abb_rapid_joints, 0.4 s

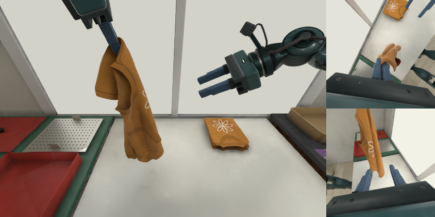R joints 115 59 -103 105 -37 47 -57, 475 -111 1182, 19 83 -52, 98 -12 18, 50. L joints 122 33 -80 90 -76 97 -13, 473 109 1284, 37 -17 -92, -91 -27 -31, 3. Torso joints 412. Base. Head 0 35. Camera 117 0 1357, 82 0 -57, 0 -100 0
T_ROB_R: MoveAbsJ [115.5,58.7,-103.4,105.2,-37.4,46.9,-57.4], vmax, fine, tool0;
T_ROB_R: g_MoveTo 49.8;
T_ROB_L: MoveAbsJ [122.4,33.1,-79.8,90.4,-75.7,97.3,-13.4], vmax, fine, tool0;
T_ROB_L: g_MoveTo 2.6;
Set_torso [412.2];
Set_base [0.0,0.0,0.0];
Set_head [-0.1,35.0];

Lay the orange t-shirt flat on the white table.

T_ROB_R: MoveAbsJ [95.5,60.6,-97.0,105.8,-23.8,38.2,-78.4], vmax, fine, tool0;
T_ROB_L: MoveAbsJ [122.6,33.0,-79.5,90.7,-75.1,96.6,-9.4], vmax, fine, tool0;
T_ROB_L: g_MoveTo 0.7;
Set_torso [413.2];
Set_base [0.0,-0.1,0.0];
